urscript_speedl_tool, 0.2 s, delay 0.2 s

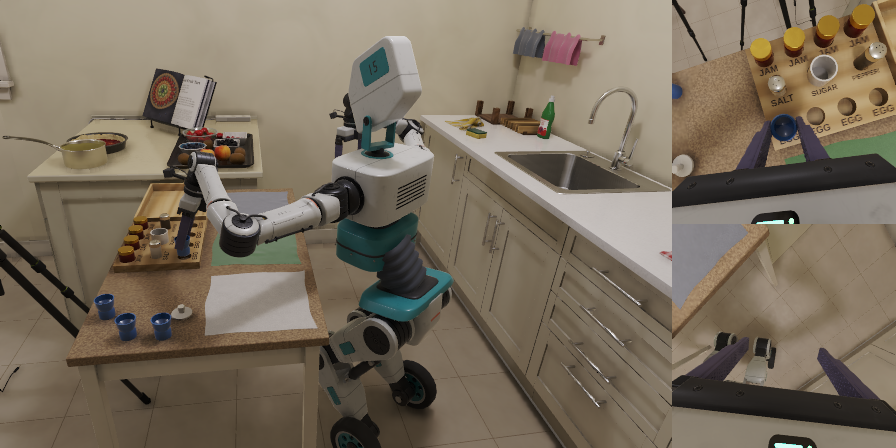R 80 604 1772, 0 100 0, 63 0 77, 128. L -428 668 1217, -31 95 -1, -2 0 100, 45. Base. Camera 744, 2 44 90, 100 -4 0

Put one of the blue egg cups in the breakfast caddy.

speedl(in_tool([0.000, 0.000, 0.000, 0.00, 0.00, 0.00]), a=5) # right
rq_move(0) # right
speedl(in_tool([-0.003, 0.005, 0.015, 0.00, 0.00, 0.00]), a=5) # left
rq_move(171) # left
set_base([0.000, 0.000, 0.00])
